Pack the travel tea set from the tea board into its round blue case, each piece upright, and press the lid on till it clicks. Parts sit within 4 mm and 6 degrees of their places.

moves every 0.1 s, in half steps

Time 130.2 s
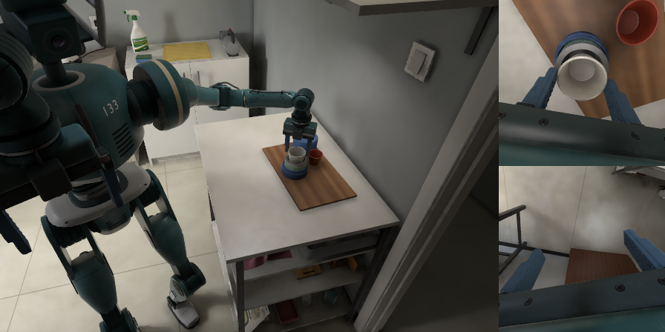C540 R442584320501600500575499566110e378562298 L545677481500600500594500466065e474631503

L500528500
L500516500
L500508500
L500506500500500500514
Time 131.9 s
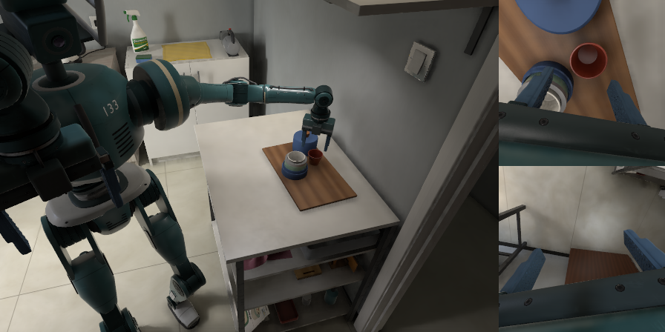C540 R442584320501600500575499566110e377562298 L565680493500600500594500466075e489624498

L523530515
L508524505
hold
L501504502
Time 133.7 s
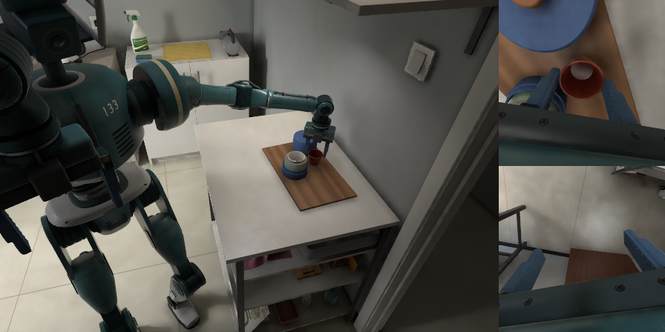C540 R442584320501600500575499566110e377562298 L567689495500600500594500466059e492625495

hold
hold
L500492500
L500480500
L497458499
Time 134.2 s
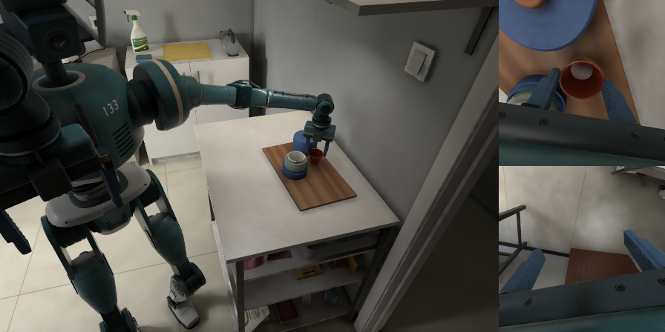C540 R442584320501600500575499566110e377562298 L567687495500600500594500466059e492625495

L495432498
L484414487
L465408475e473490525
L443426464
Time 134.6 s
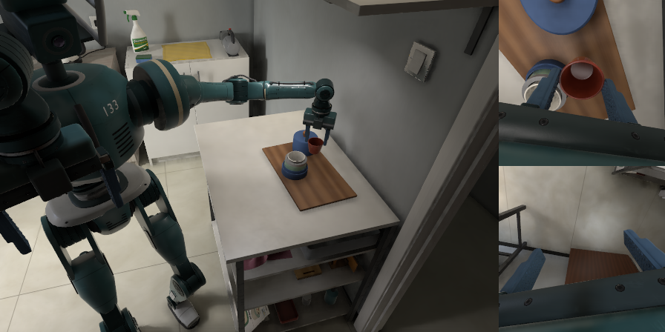C540 R442584320500600500575500566110e377562298 L563671492501600500594499466059e488622500

L428456457
L429482457
L438498462
L454504471
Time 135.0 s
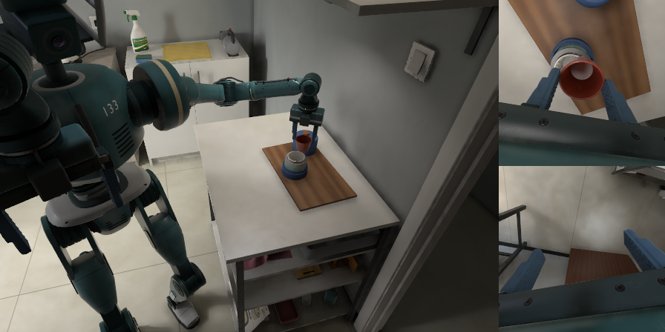C540 R442584320500600500575500566110e378562298 L549665483501600501594499466059e479627503

L471508481
L485506489
hold
hold
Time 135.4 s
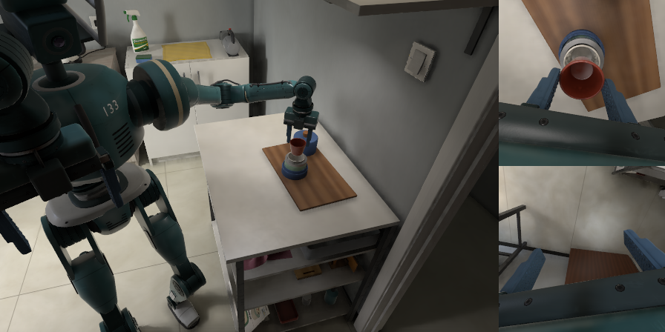C540 R442584320501600500575499566110e378562298 L545666481500600500594500466059e476629503

hold
L500510500
L500522500
L498536501
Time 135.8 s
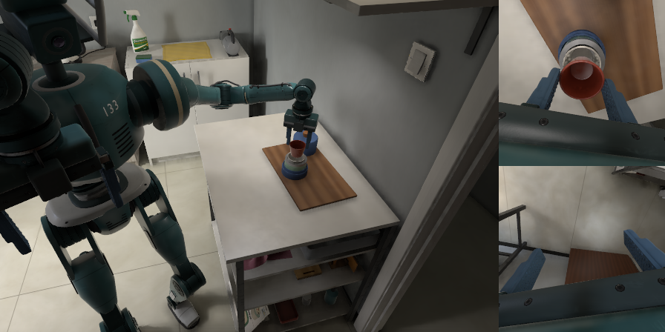C540 R442584320501600500575499566110e377562298 L545669481500600500594500466059e476630503

L500546500
L501546502
L501538502
L500526500
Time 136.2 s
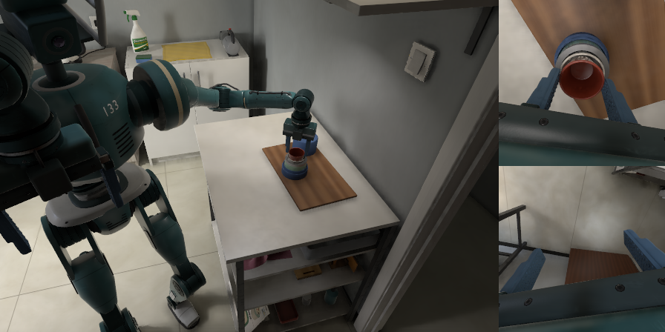C540 R442584320501600500575499566110e377562298 L545678481500600500594500466059e474632503

L499518498
L500510500
L500506500500500500515
hold
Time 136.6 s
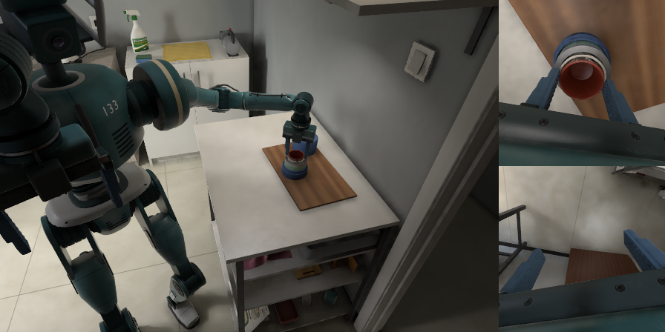C540 R442584320501600500575499566110e377562298 L545680481500600500594500466065e474632502

hold
hold
hold
hold
L501488502
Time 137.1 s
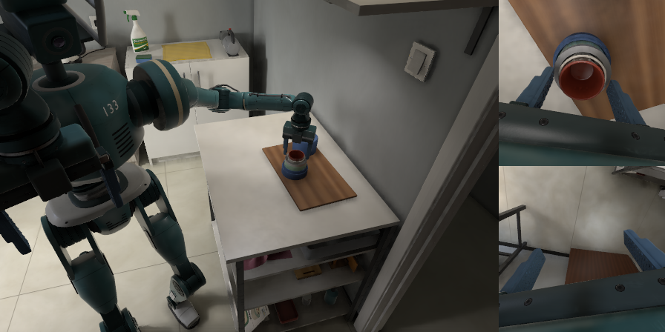C540 R442584320501600500575499566110e377562298 L545680481500600500594500466074e474633502

L504476509
L516472537
L528476566500500500473
L537486591
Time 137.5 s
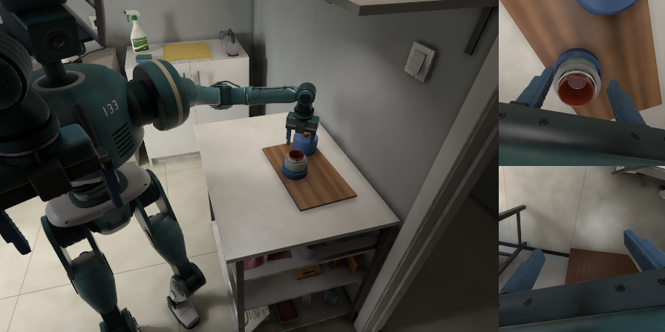C540 R442584320501600500575499566110e377562298 L549674491500600500594500466070e475630503

L543494599
L543498599500500500500
L539498590
L532500576
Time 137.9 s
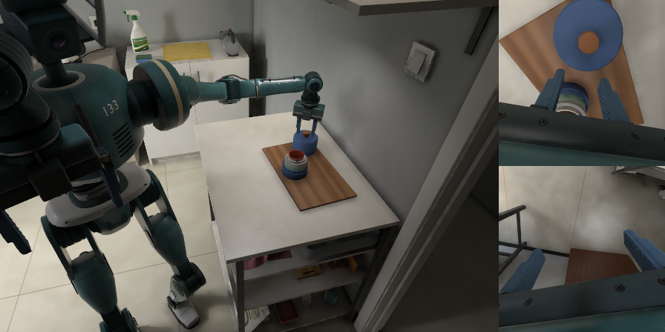C540 R442584320501600500575499566110e377562298 L558674510500600499594500466047e482624503

L526502561
L518504540
L509506524
L504504511
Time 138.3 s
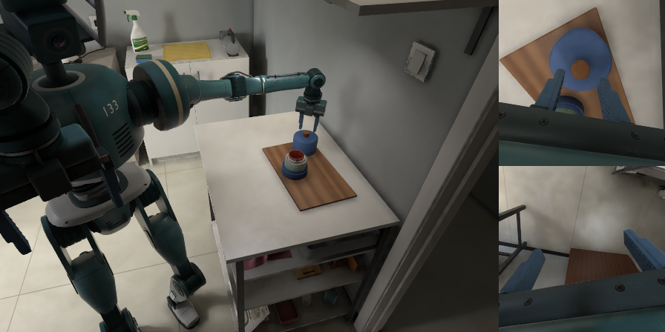C540 R442584320501600500575499566110e377562298 L561675518500600500594500466047e488620501

hold
hold
hold
L499510503
L497522503
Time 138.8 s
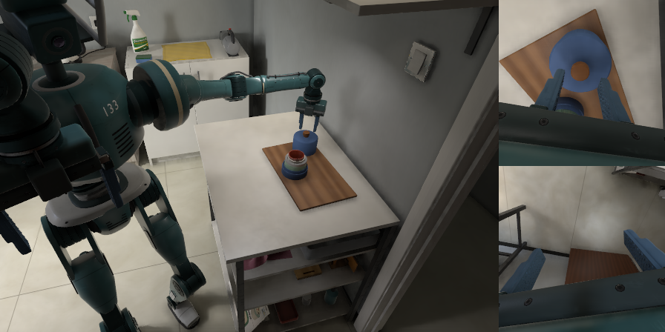C540 R442584320501600500575499566110e377562298 L561675518500600500594500466047e488620501

L497530503
L498532501
L500528500
L500518500
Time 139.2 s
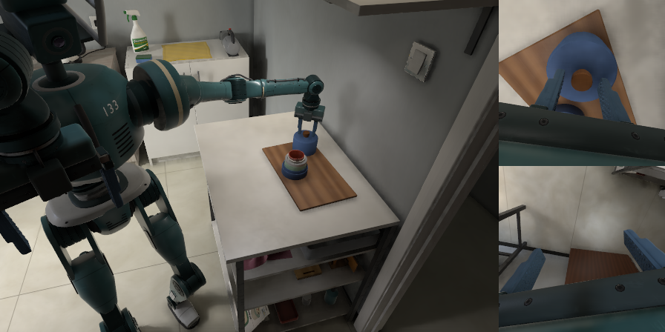C540 R442584320501600500575499566110e377562298 L560682519500600500594500466047e488622500

L502508499
hold
hold
hold
L500500500500500500468
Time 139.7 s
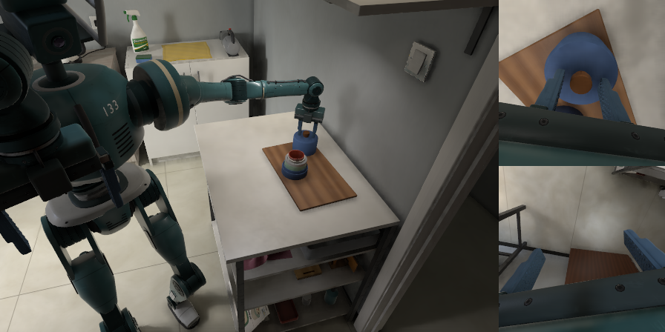C540 R442584320501600500575499566110e378562298 L561683519500600500594500466047e488623500

hold
hold
hold
hold
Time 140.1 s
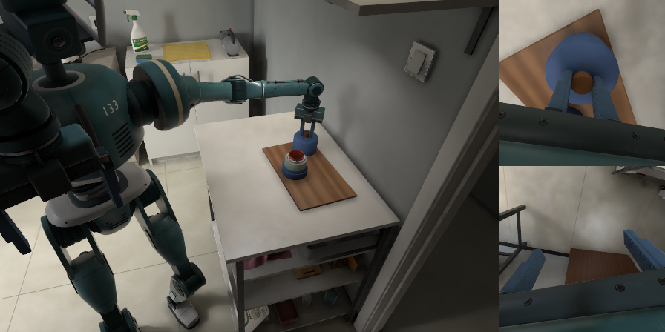C540 R442584320501600500575499566110e377562298 L560683519500600500594500466027e488623500

hold
L500492500
L500478500
L499454498
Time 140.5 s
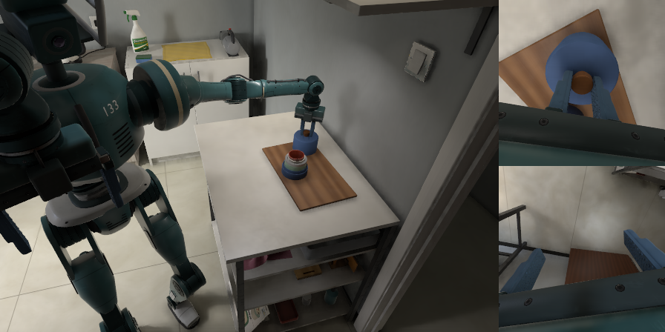C540 R442584320501600500575499566110e377562298 L560681519500600500594500466026e488622500

L498424494
L492406480e488476518
L483402457
L471422432
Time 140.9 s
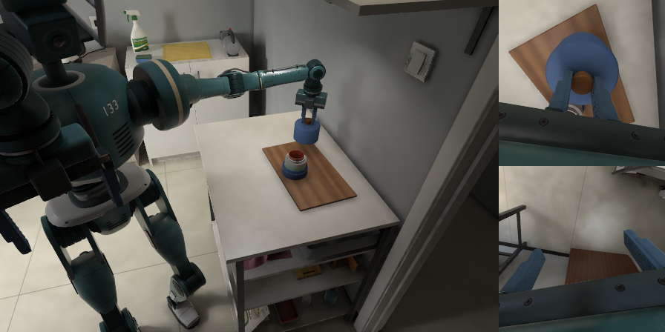C540 R442584320501600500575500566110e378562298 L559663514501600500594499466026e485618503

L462450408
L456476397
L457492396
L462500408
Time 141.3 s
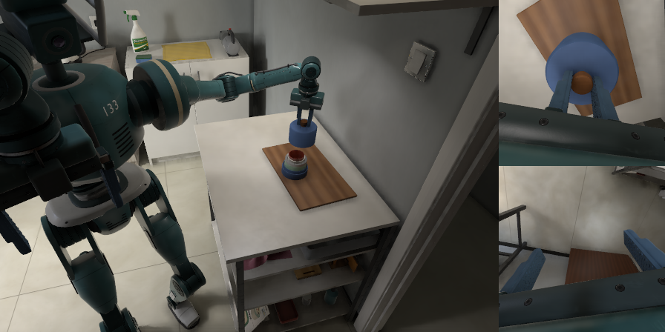C540 R442584320500600500575500566110e378562298 L550656494501600501594500466026e480624504

L470504422e490508502
L478506444e492494507
L486508465e495488508
L492506480e496492506
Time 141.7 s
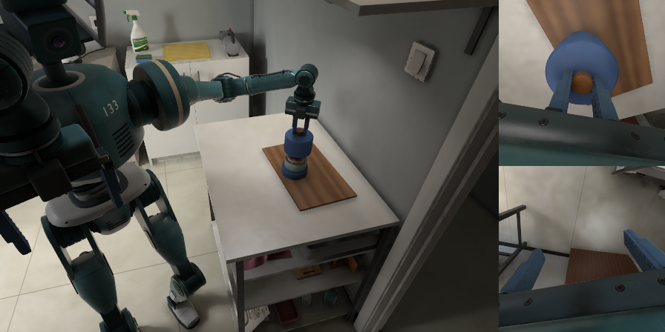C540 R442584320500600500575499566110e378563298 L546657482500600500594500466026e478624505

hold
hold
hold
L500514500
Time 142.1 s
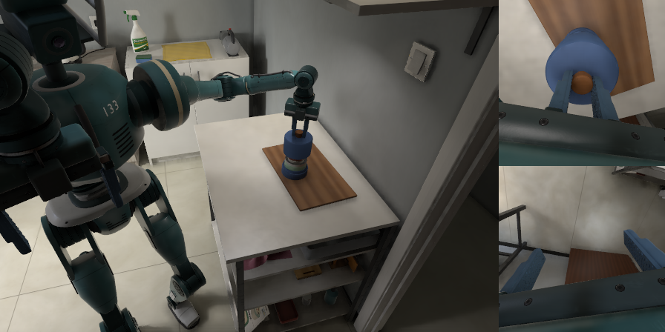C540 R442584320501600500575499566110e378563298 L545657481500600500594500466026e478623506

L500528500
L500546500
L500556500
L500556500
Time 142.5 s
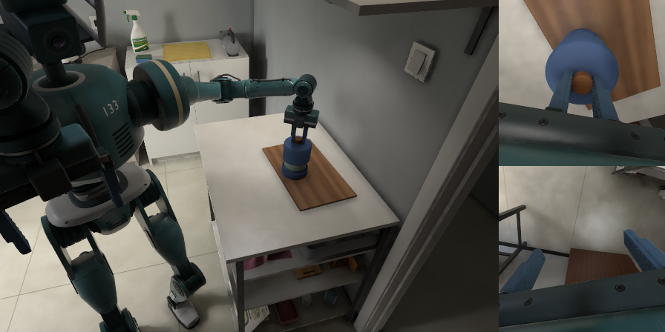C540 R442584320501600500575499566110e378563298 L545666481500600500594500466026e476625505

L500544500
L500534500
L500528500
L500524500
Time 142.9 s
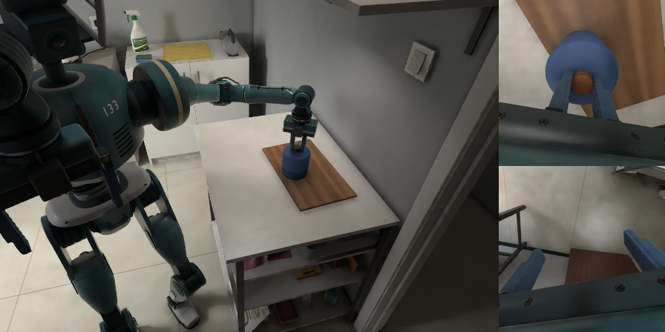C540 R442584320501600500575499566110e378563298 L545674481500600500594500466026e475627505

L500524500
L500524500
L501530502
hold
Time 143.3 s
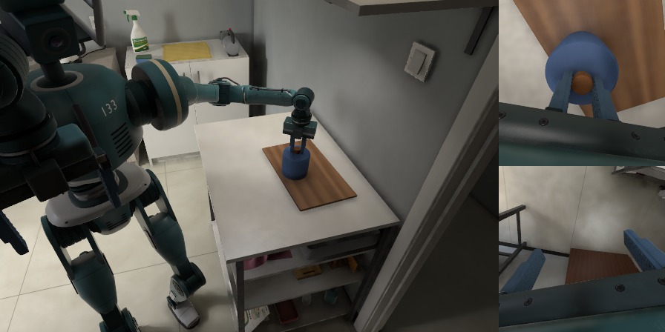C540 R441584320501600500575499566110e378562298 L545675481500600500594500466026e475627505

hold
L500520500
L500510500
L500502500
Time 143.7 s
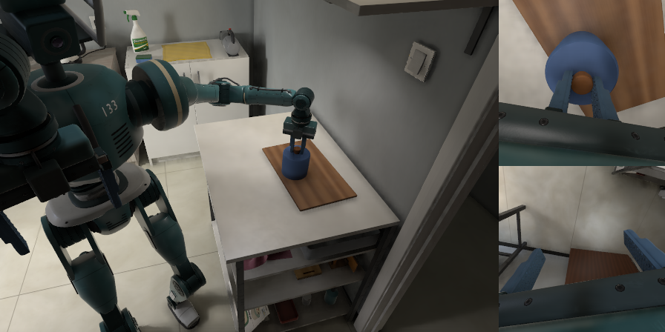C540 R441584320501600500575499566110e377563298 L545675481500600500594500466026e475628505

L500496500
L500494500
hold
hold
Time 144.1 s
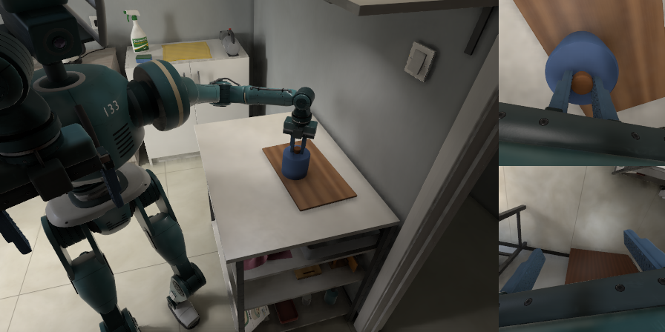C540 R442584320500600500575500566110e378563298 L545675481500600500594500466026e475628505

L500498500
L500502500500500500523
hold
hold
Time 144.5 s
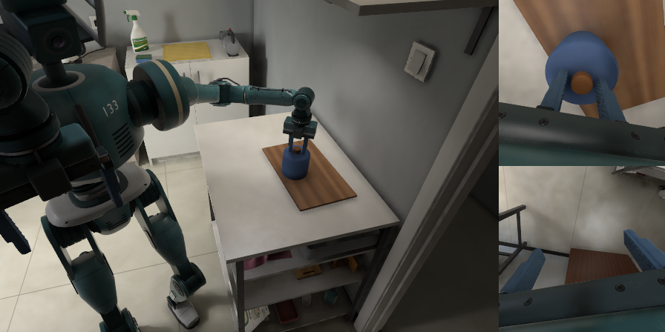C540 R442584320501600500575499566110e378562298 L545675481500600500594500466043e475628505

hold
hold
hold
L500500500
L500490500
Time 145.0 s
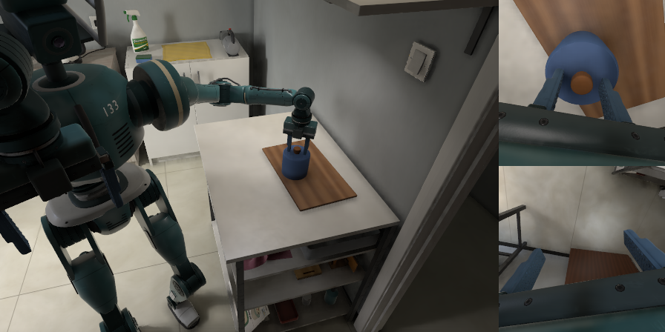C540 R442584320501600500575499566110e378563298 L545675481500600500594500466049e475628505

L500476500
L497454497
L492438495
L477434490
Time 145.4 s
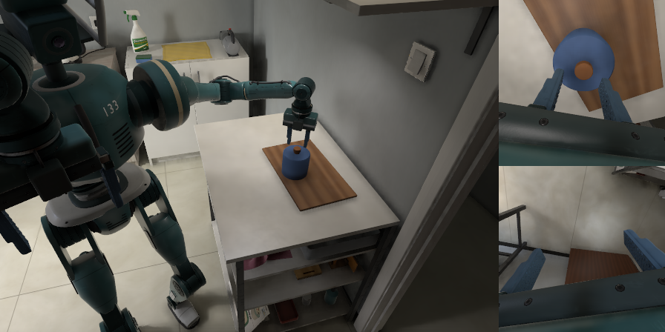C540 R442584320501600500575499566110e378563298 L544665480500600500594500466049e475626505

L461442483
L456460481e480500508
L459478484e480500508
L472490487
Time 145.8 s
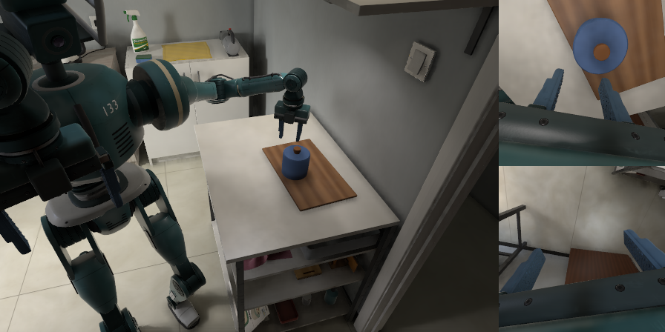C540 R442584320501600500575499566110e377562298 L535657476500600500594500466049e472626507

L482494492
L492496497500500500500
L497500499
hold
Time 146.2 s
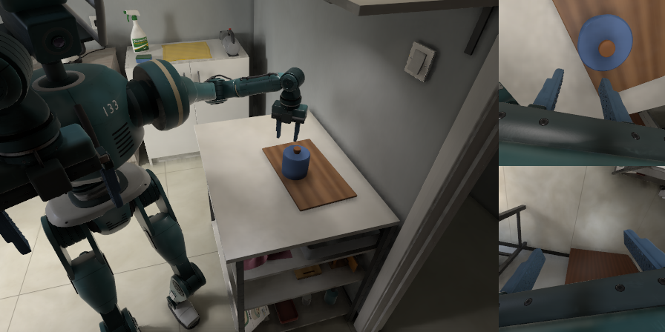C540 R442584320501600500575499566110e377562298 L534656476500600500594500466049e470627507

hold
hold
hold
hold
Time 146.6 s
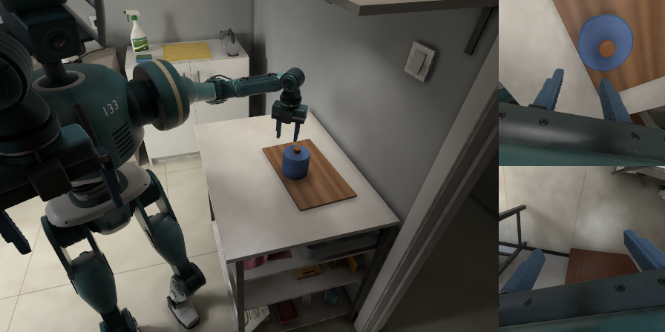C540 R442584320501600500575499566110e377562298 L534657476500600500594500466049e470627507

hold
hold
hold
hold
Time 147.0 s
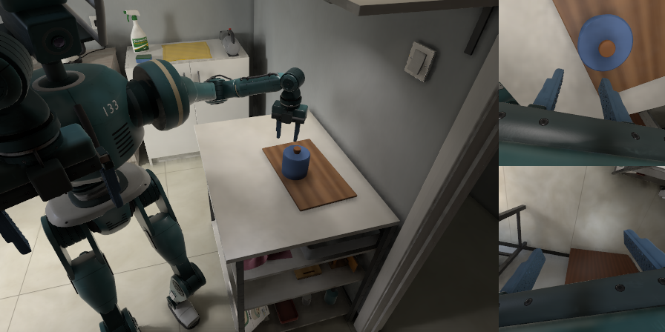C540 R442584320501600500575499566110e377562298 L534657476500600500594500466049e470627507

done
